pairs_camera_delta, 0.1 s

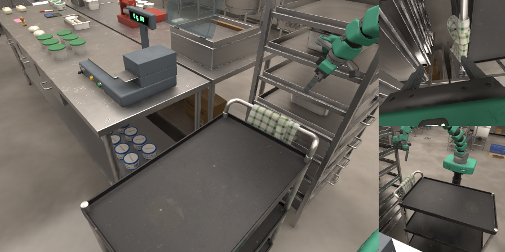R 496 -170 979, -21 55 81, -72 47 -51, 90. Camera 1578, 0 -78 -63

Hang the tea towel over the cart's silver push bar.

position x=+0 y=-2 z=-6 rotation rx=-0.6 ry=-0.2 rz=-0.1
